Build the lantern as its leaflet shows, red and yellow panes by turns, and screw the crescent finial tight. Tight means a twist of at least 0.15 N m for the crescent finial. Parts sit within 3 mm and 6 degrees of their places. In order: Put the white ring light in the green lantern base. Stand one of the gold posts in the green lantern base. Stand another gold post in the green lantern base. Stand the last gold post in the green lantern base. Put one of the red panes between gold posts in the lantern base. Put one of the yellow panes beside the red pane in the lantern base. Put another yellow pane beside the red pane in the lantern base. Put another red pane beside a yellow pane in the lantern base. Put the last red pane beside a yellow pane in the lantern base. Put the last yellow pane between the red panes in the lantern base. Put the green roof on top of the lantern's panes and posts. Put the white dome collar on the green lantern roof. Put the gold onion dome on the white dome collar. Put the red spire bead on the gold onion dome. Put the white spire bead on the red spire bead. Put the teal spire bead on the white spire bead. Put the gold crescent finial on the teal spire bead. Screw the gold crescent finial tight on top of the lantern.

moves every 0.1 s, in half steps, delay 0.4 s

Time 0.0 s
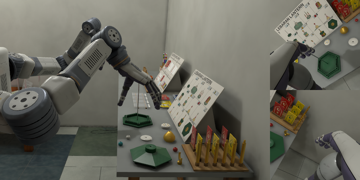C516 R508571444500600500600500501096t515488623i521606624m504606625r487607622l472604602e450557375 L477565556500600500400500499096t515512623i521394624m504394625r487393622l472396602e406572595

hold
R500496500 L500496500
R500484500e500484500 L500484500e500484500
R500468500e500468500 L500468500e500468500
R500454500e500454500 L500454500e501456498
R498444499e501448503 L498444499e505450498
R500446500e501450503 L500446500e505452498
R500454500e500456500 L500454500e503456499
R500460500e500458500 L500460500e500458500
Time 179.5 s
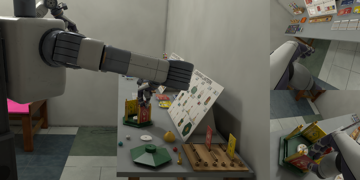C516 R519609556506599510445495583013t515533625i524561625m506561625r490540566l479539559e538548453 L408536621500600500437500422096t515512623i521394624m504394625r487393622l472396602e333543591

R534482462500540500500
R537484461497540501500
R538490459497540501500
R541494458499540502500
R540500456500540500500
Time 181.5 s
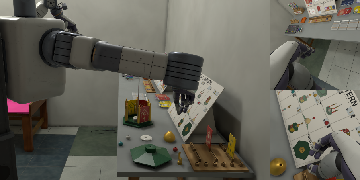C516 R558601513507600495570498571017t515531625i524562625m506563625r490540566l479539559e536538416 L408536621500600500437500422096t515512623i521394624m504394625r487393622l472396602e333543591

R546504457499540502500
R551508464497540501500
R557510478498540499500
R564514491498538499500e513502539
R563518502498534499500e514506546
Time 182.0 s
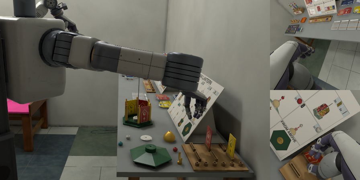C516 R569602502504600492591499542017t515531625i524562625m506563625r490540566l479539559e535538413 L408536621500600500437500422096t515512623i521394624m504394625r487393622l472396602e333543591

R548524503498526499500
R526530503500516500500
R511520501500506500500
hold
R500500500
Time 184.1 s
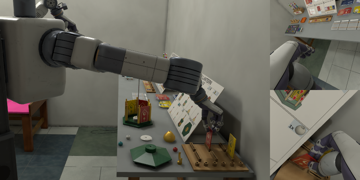C516 R587614498501599490600500506006t515536625i524558626m506558625r490540566l479539559e538543425 L408536621500600500437500422096t515512623i521394624m504394625r487393622l472396602e333543591

Rt501516494i498494497m499496497r500500497l501501498
R500502500t502521491i498491496m499494495
Rt502519492m499492496r500500497l501500497
R500490500t502518493r500500497l500500497
R500474500
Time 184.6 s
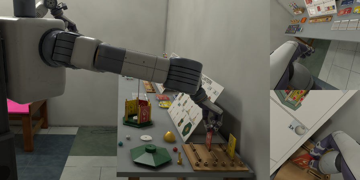C516 R587614498501599490600500506000t515539625i524554626m507554626r490540566l479539559e538543425 L408536621500600500437500422096t515512623i521394624m504394625r487393622l472396602e333543591

R493466501r500500497l500500498
R480470499r500501497l501501498
R457474495
R431472493r500501497l500501498
R409470492
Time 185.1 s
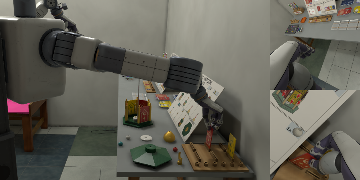C516 R586611498500599490600500506000t515541624i524554626m506554625r490540561l479539555e537542424 L408536621500600500437500422096t515512623i521394624m504394625r487393622l472396602e333543591

R397468493e495486479
R393472504r500501499l500501499e500488496
R393478522
R398486543499498502500
R404492560r499501499l500500499
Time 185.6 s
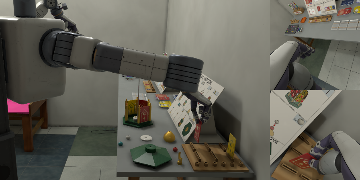C516 R573605497501599490600500506000t515541624i524554626m506554625r490541557l479541552e536540419 L408536621500600500437500422096t515512623i521394624m504394625r487393622l472396602e333543591

R409496569
R409498572e510518603
R411498573e505514609
R411496573e499510611
R409498572e494494617
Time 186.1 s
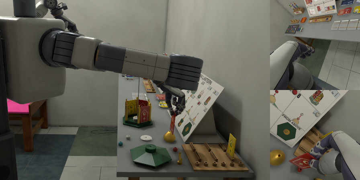C516 R545599506501600490600500507000t515541624i524554626m506554625r490542556l478542551e538540426 L408536621500600500437500422096t515512623i521394624m504394625r487393622l472396602e333543591

R409496572e487474622
R412496571e480454621
R412496571e467446625
R412496571e457442622
R411496573e446440618 Le498500499
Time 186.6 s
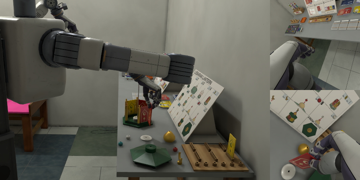C516 R524599522501599490600500507000t515541624i524554626m506554625r490542556l478541551e539543453 L408536621499600500437500422096t515512623i521394624m504394625r487393622l472396602e333543591

R415496570e433438612
R420496568e428440600
R436502568e433470582
R462510570e447498560
R491522572
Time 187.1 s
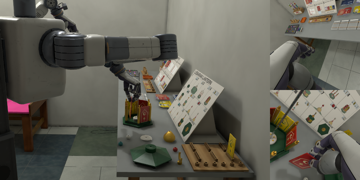C516 R501598541501599490600500507000t515541624i524554626m506554625r490542556l478541551e530530485 L408536621499600500437500422096t515512623i521394624m504394625r487393622l472396602e333543591

R515530574
R523538562
R519540540
R512532516
R506518506e503518499
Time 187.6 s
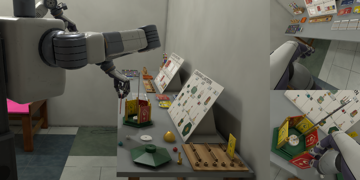C516 R489600560501599489600500507000t515541624i524554626m506554625r490542556l478541551e515524504 L408536621500600500437500422096t515512623i521394624m504394625r487393622l472396602e333543591

Re501512498
hold
hold
R509500500501500494500
R515500501501502489500
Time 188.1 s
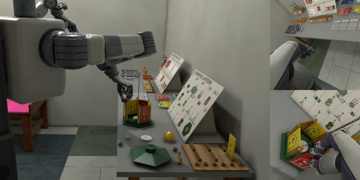C516 R492608568500599490600500507000t515541624i524554626m506554625r490542556l478541551e511530507 L408536621500600500437500422096t515512623i521394624m504394625r487393622l472396602e333544591

R514506503502502492500
R508510502
R504508500
hold
hold
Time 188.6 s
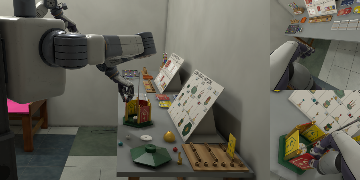C516 R494608568505599490600496506000t515541624i524554626m506554625r490542556l478541551e511531508 L408536621500600500437500422096t515512623i521394624m504394625r487393622l472396602e333543591

hold
R500502500
R500506500
R498508499
R498508499
R500506500
R500508500
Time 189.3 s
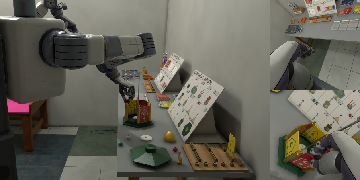C516 R495609568505599491600495506000t515541624i524554626m506554625r490542556l478541551e511532508 L408536621500600500437500422096t515512623i521394624m504394625r487393622l472396602e333543591

R500510500
R500512500
R502510501
R500512500t501517493r500501500
R500510500
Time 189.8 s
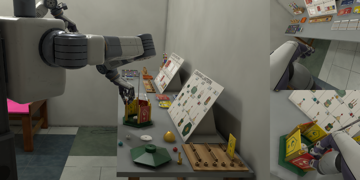C516 R495611568505599491600495506000t515541624i524554626m506554625r490542556l478541551e511533508 L408536621500600500437500422096t515512623i521394624m504394625r487393622l472396602e333543591

hold
hold
Rt501513495i498493497m500494497
Rt500504499i499498499m500498499
Rt500499500i500501500m500501500
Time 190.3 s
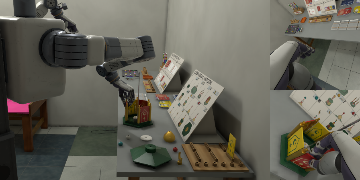C516 R495614568505599491600495506000t515541624i524554626m506554625r490543556l478541551e510535508 L408536621500600500437500422096t515512623i521394624m504394625r487393622l472396602e333543591

Rt500497500i500503500m500503500
Rt500495500i500505500m500505500
Rt500492500i500507500m500507500r500498503l501499504
Rt500494500i500505500m500504500r500497504l500499503
Rt501497500i500502500m500501500r500498506l501498506
Rl500499503
Rl500500503
Rr500500502l500500502
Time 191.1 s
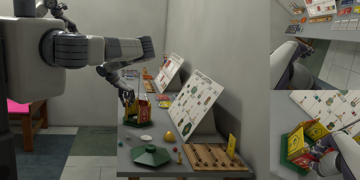C516 R495614568505599491600495506009t514535625i524559625m506560625r490543557l478541551e510535508 L408536621500600500437500422096t515512623i521394624m504394625r487393622l472396602e333543591

Rr500500502
Rr500500502l501500502
Rr500500502
Rl501500501
Rr500500501
R500488500
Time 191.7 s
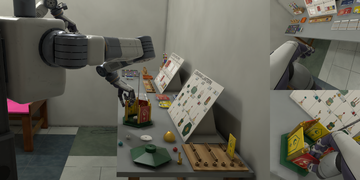C516 R495614568505599491600495506013t515532625i523561625m506561625r490540565l478539559e510535508 L408536621500600500437500422096t515512623i521394624m504394625r487393622l472396602e333543591

R500466500
R501452494m500501500
R502452483e514464487
R506458460t500499500i500501500m500502500
R510458435
R524464417i500502500
R542470414t500499500
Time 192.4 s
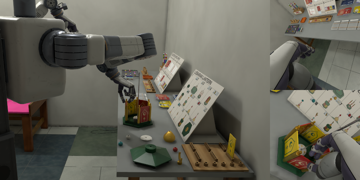C516 R495609568505599491600495506013t515532625i523561625m506561625r490540566l479539559e512532507 L408536621500600500437500422096t515512623i521394624m504394625r487393622l472396602e333543591

R563482420e555474423
R579492429
R587500435
R591502436499500502500
R593504436499500502500e540492404
